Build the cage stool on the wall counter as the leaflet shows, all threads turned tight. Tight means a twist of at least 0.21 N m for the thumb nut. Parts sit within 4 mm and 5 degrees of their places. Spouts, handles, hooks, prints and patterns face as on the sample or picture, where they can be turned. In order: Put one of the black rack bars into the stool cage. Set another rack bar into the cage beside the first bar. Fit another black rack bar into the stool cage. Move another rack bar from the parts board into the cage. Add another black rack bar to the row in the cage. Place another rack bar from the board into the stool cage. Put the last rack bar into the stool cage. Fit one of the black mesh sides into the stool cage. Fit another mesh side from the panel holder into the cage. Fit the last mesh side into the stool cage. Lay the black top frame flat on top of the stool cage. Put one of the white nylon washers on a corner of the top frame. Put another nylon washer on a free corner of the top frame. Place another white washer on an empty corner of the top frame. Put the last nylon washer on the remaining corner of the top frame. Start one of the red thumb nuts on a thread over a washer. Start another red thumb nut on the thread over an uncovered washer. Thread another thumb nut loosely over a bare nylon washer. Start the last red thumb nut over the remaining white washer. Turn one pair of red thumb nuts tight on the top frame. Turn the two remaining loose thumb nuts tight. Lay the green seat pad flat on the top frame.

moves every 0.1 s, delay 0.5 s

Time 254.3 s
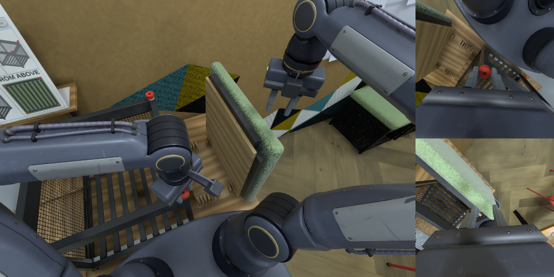C554 R546591340499600503595502469036e578538266 L485620295501600499440500420029e409547278

L497496499500499500500
L493489500500497500500
L487480503500496500500
L474476506500492500500
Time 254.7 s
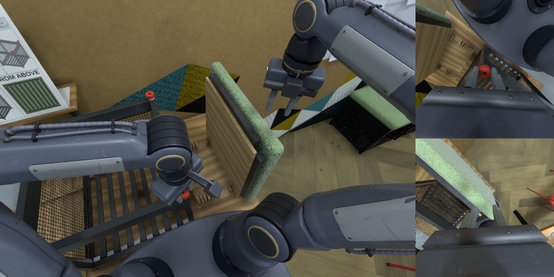C554 R546591340499600503595502469036e578538266 L485620295500600500439500421029e409547279

L461478509501489500500e476497464
L452485511501486500500
L449492512500485500500
L447495511500485500500
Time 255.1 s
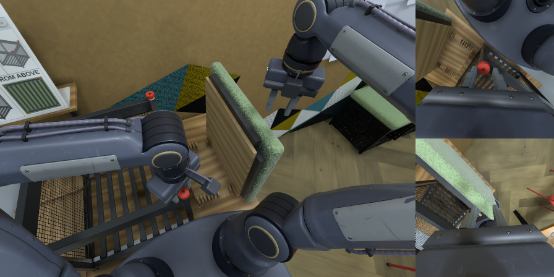C554 R546591340499600503595502469036e578538266 L483617296500600500441500419036e409547277

L447496509500485500500
L446496506501485500500e491501462
L446496504501485500500
L444496501500484500500
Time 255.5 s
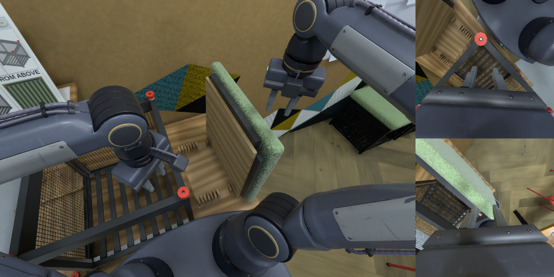C554 R546591340499600503595502469036e578538267 L466609301500600501456501410036e400545262

L445496497500484500500
L446496493500484500500
L447497489500485500500e491510472
L447497485500485500500
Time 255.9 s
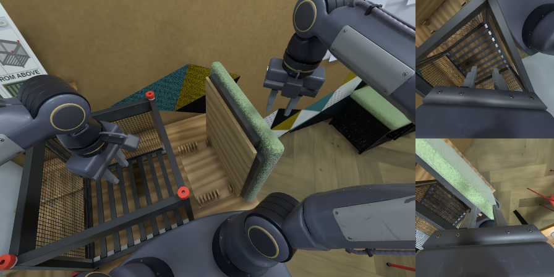C554 R546591340499600503595502469036e578538267 L443607305501600501476502403036e394545245

L449498481500485500500
L451498476500485500500
L452498472500484499500
L456500468500484499500
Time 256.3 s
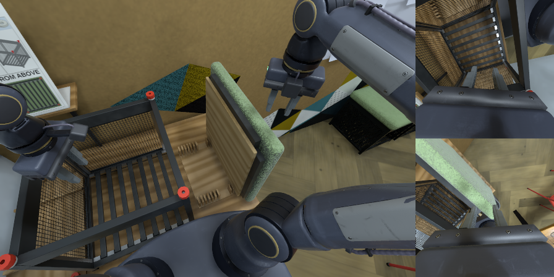C554 R546591340499600503595502469036e578538267 L420605304502600502499502400036e392546231

L459503465500485500500
L462510464500485500500
L466519463500484500500
L473530467499484500500
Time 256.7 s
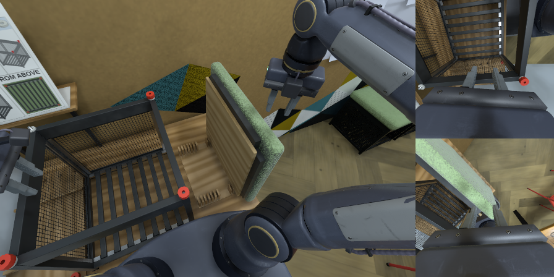C554 R546591340499600503595502469036e578538267 L398605295502600503521502402036e388553218

L480538471499485499500
L487545475500486499500
L494549479500487500500
L499551484500491500500
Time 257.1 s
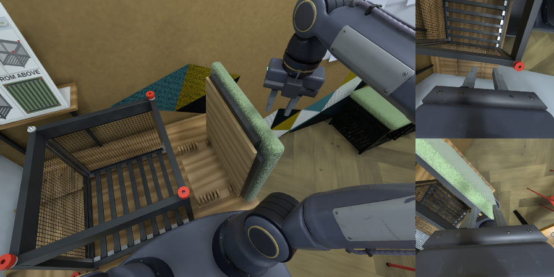C554 R546591340499600503595502469036e578538267 L380607281503600504543502410036e386561204

L502552487
L504552488500499500500
L504552488
L505552489
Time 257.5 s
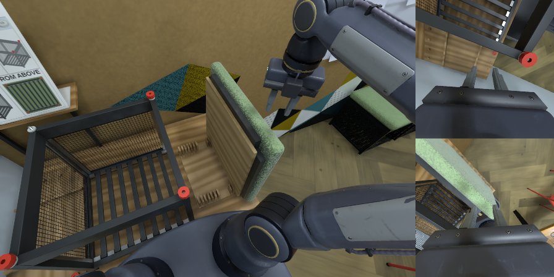C554 R546591340499600503595502469036e579538267 L372625269503600504562501422036e388570192

L505552489
L504551489e494526493
L504552488e494531493
L505552488e495532494
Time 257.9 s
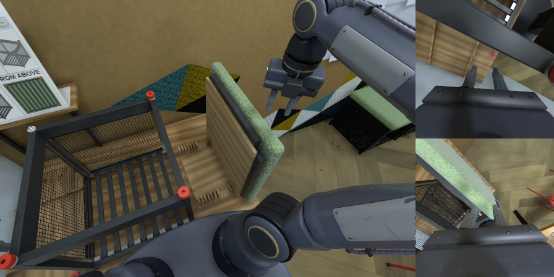C554 R546591340499600503595502469036e578538267 L373648263504600504567501425036e388577186

L505552489e496532494
L504550490e496533497
L503546491e498533496
L503539493
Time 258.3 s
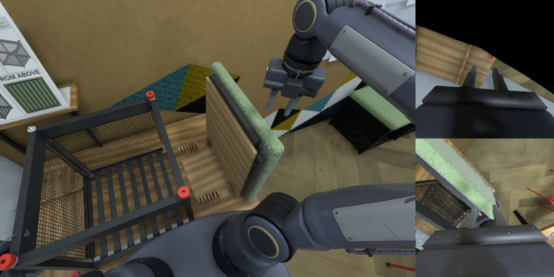C554 R546591340499600503595502469036e578538267 L375671259504600504567501425036e385587183

L503530495
L501525496
L501520498e500516500
L501511499e500511501
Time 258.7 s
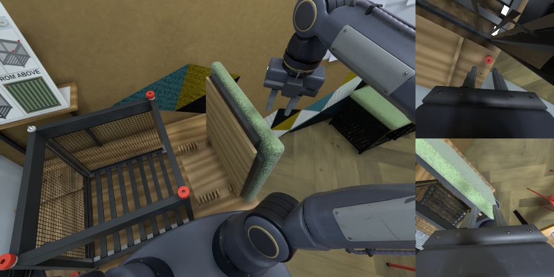C554 R546591340499600503595502469036e579538267 L376693254504600504566501425036e383601181

Le500503500
hold
hold
hold
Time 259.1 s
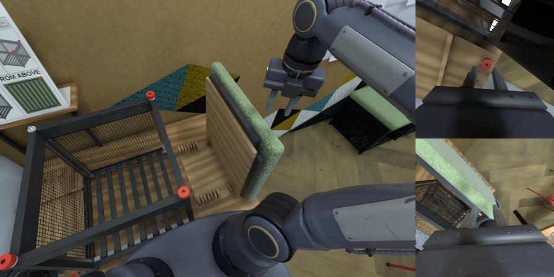C554 R546591340499600503595502469036e578538267 L377706252504600504567501425036e383611180

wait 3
L503508500
L506516500
L505519500500500499500e500519503
L502518500
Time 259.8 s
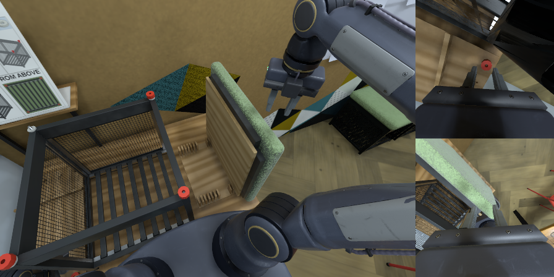C554 R546591340499600503595502469036e578538267 L377708252503600504567501425036e383614180

L500511500
hold
hold
hold
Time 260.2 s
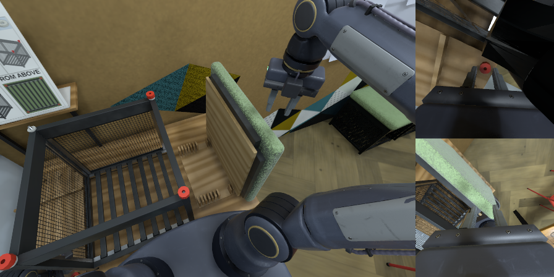C554 R546591340499600503595502469036e578538267 L379712252504600504566501425036e382616181

L501499500500500500488
hold
hold
hold
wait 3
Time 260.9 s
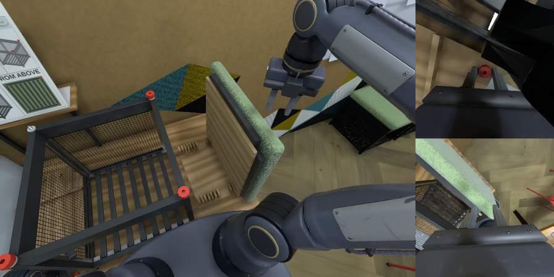C554 R546590340499600503595502469036e578538267 L379716252504600504567500425036e383620181

L500500500500500500496
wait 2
L500487500
L499473501e500481499
L497460502e500471497
L494452504e501464499
L490447507e500461503
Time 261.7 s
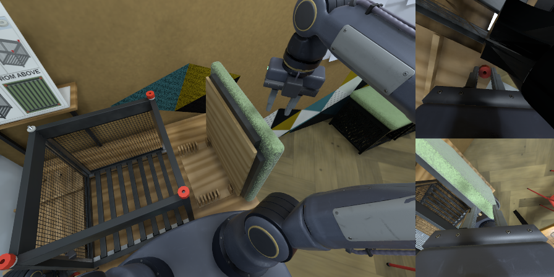C554 R546590340499600503595502469036e578538267 L379716252504600504567500425028e382620181

L488446510500500500500e500463506
L486447511e501465507
L485446512e502467507
L485446512e503470507
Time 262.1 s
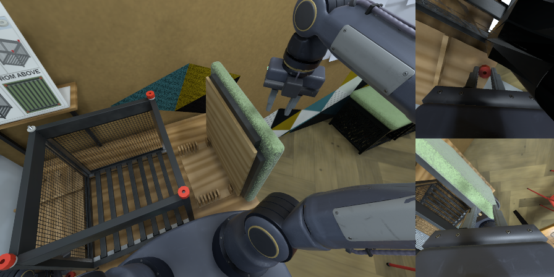C554 R546591340499600503595502469036e579538267 L378706252504600504567500425028e383613180

L485446511500499500500e503472508
L485446511500496500500e503473509
L485447511499491500500e503473511
L486452510499486500500
